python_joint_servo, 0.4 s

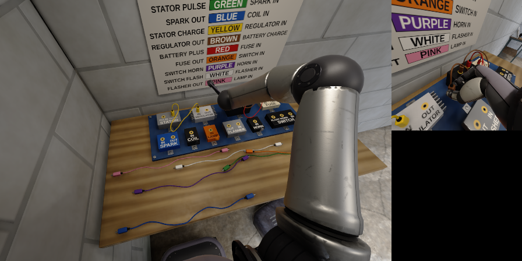R joints 128 26 14 92 59 36 -12, 640 -273 117, 55 23 -80, 34 -94 -3, 4, tips 13 27 104, 13 49 106, 5 38 55, -8 35 49. Torso joints 797. Base. Head -14 52. Camera 124 -21 613, 60 -15 -78, -25 -97 0
arm.servo_j([2.226, 0.460, 0.237, 1.605, 1.029, 0.624, -0.204])
arm.gripper.move(0.004)
arm.move_thumb(0.013, 0.027, 0.104)
arm.move_index(0.013, 0.049, 0.106)
arm.move_middle(0.005, 0.038, 0.055)
arm.move_ring(-0.008, 0.035, 0.049)
torso.move(0.797)
base.move(0.000, 0.000, 0.000)
head.move(-0.248, 0.899)

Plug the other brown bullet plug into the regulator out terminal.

arm.servo_j([2.043, 0.385, 0.385, 1.516, 0.808, 0.795, 0.192])
arm.gripper.move(0.000)
arm.move_thumb(0.014, 0.034, 0.103)
arm.move_index(0.014, 0.042, 0.103)
